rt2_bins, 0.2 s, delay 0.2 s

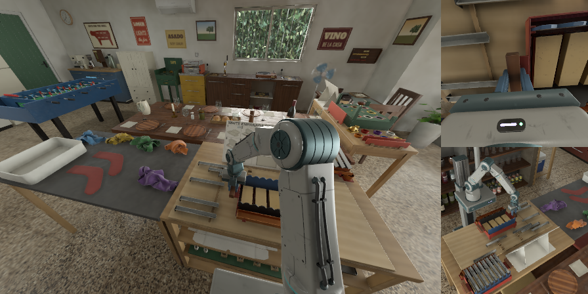R 500 199 102, 1 1 -100, -3 -100 -1, 23. Base. Camera 9 167 726, 79 16 -59, 20 -98 0

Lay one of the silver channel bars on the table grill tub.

0 127 128 130 128 128 128 176 128 128 128
